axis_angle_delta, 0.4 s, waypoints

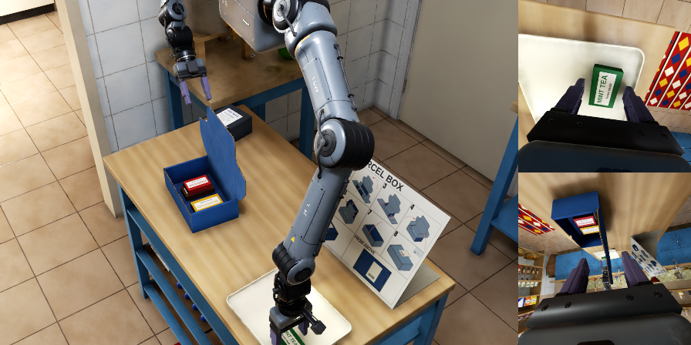R 146 -191 263, 3 71 -71, -100 1 -3, 60. L 229 583 37, 0 0 -100, 100 10 0, 70. Base. Camera 659 1280 1282, -34 -68 -65, -89 45 0

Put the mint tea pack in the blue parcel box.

right position: 0.0 0.0 0.0
left position: 0.0 0.0 -1.9; rotation: -0.03 0.09 -1.00 0.5; gripper: 3.0
base: 0.0 0.0 0.0
